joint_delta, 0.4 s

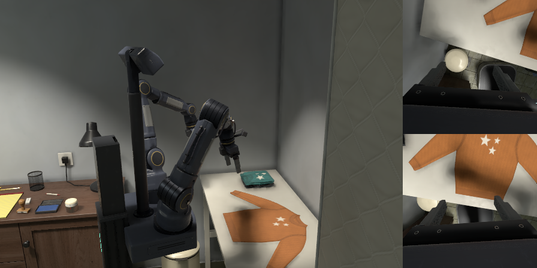R joints -27 31 20 99 -38 63 64, 417 24 1049, 22 0 -98, 0 -100 0, 97. L joints 23 -1 -1 110 -15 51 -21, 379 388 1045, 24 -2 -97, -5 -100 0, 96. Torso joints 530. Base. Camera -303 -1446 1702, 34 89 -29, 93 -36 -3

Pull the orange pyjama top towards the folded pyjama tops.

R507479458555405400539493 L452504547575474348601494 B500500500
